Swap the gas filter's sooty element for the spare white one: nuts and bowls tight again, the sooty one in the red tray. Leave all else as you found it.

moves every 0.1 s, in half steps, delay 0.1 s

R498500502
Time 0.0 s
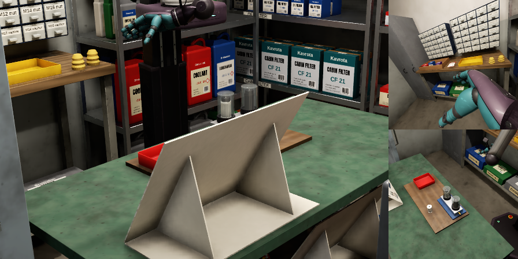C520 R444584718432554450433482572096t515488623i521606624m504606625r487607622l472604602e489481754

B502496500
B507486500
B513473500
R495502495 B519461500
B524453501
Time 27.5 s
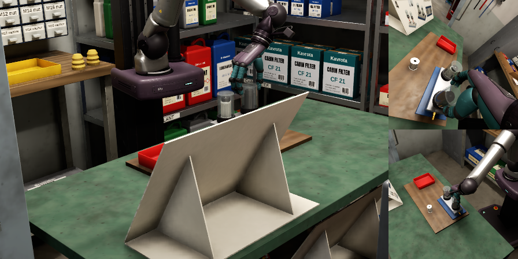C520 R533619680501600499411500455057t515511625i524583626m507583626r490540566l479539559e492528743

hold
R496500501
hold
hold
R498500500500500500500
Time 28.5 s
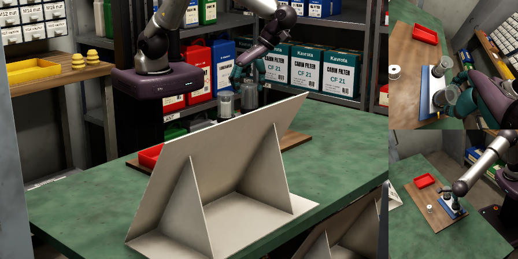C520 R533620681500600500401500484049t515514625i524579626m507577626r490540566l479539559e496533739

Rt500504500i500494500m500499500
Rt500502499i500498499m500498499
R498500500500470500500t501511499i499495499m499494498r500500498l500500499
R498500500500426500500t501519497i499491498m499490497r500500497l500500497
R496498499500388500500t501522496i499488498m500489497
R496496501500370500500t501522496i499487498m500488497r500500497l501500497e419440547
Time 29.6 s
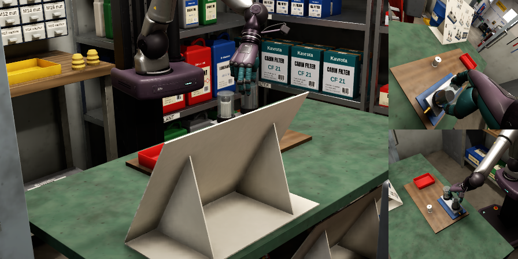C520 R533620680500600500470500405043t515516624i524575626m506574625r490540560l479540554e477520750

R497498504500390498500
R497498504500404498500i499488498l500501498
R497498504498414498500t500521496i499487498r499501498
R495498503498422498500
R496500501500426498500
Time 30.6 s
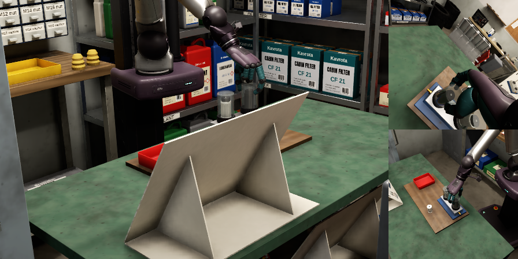C520 R533620680499600499587501450043t515517624i524576626m506575625r490543556l478542550e447521736

R495496503504376499500
R496496501502366498500
R496498501502362498500
R496498501502362498500
R496498501502362498500
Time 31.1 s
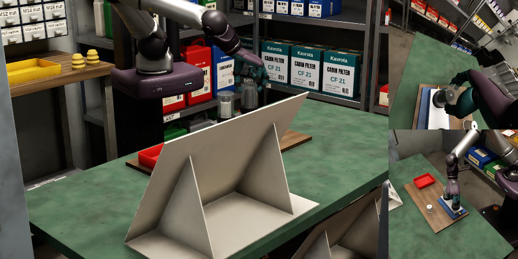C520 R533619680499600499594501535043t514517624i524575626m505575625r490543555l478542550e432546707

R496498501502362500500
R496498501502362502500
R496498501502364502500
R496498501502370502500
R496498501502406502500
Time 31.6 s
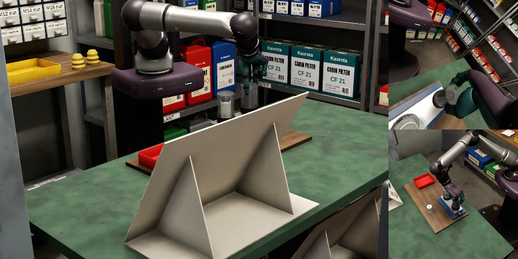C520 R533619680501600499522501598043t514517624i524575626m506575625r490543555l478542550e452564693

hold
hold
hold
Rt503522495i498488497m501488497
hold
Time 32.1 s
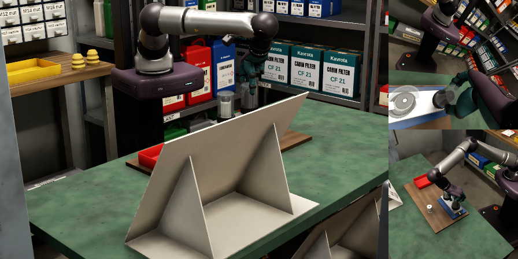C520 R533619680500600500481500598043t514517624i524575626m506575625r490543555l478542550e463566692

R498498502500498500500t501511499i499494499m500494499
R498498502500496500500t500501500i501500500m499500500
R496498501500504500500t500498500i500502500m499502500
R496498501500522500500t500496500i500504500m500504500
R498498502500554500500t500494500i500508500m500507500r500499502l500499501e454496498
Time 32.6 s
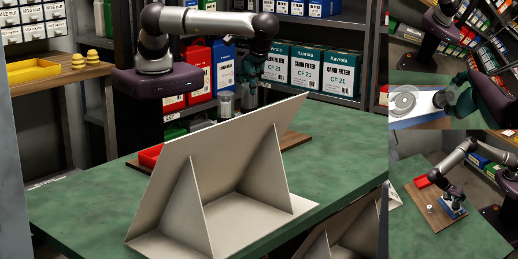C520 R533619680500600500481500598047t514514624i524577625m505577626r490543555l478542550e463566692

R498498502500588500500t501495500i500506500m501507500r500496504l501498505
R498498502500614500500t501498500m501504500r500499505l500498504
R498498502500628498500r500499503l501498506
R498498502500632498500t500501500r500501505
R498498502500634498500t500501500l501499504e394426559
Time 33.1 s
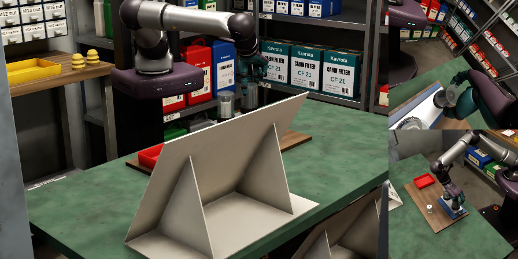C520 R532619680499600499547501588058t515510625i524583625m506583626r490541561l478539556e448561694

R500498502500634498500i500499500
R500498502500636498500r500500502
R500498502498636498500
R498500502498636498500r500499501
R498500502498628498500r500499501
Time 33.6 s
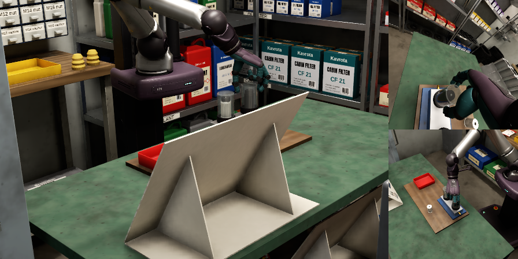C520 R533619680498600500599502512057t515510625i524583625m506583626r490541565l479539559e432542710

R498500502498614498500
R498498500496602497500
R498496500496592497500e601438621
R498492500496582497500
R498492502496576497500
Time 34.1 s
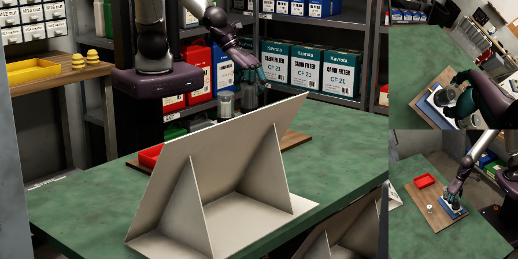C520 R532620681498600501579502439057t515510625i524583625m506583626r490540566l479539559e450520738

R498492502498572498500
R500492502498576498500e561490555
R498492500498584500500e555496536
R498494500496590499500
R498496498496604501500
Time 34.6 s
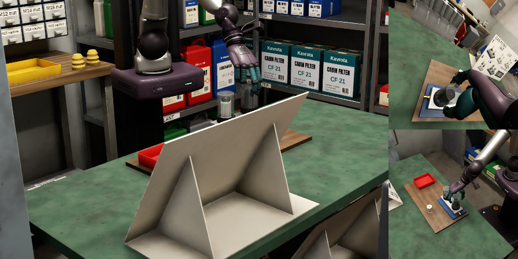C520 R532620681500600502535502406057t515510625i524583625m506583626r490540566l479539559e464516752

R498496498498618502500
R500496498498628502500
R500498502498632502500
R497498504500632502500
R497500504500634502500
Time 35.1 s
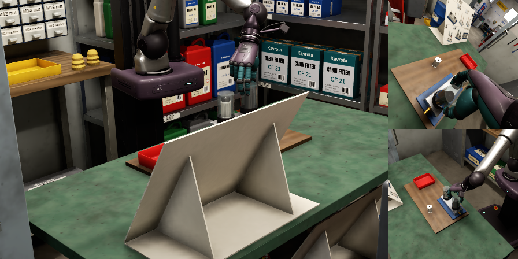C520 R533619680501600500452500412057t515510625i524583625m506583626r490540566l479539559e479520750

R497500504502634502500
R499500506502628502500e575564442
R499500506502594500500
R497500504502554500500
hold
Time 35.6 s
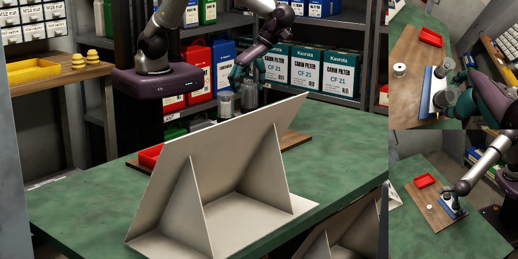C520 R533619680500600499403500478057t515510625i524583625m506583626r490540566l479539559e495531740

hold
hold
hold
R498500500500502500500t500505500i500495500m500495500
R498500502500504500500
R498500502500506500500i500495500m500494500
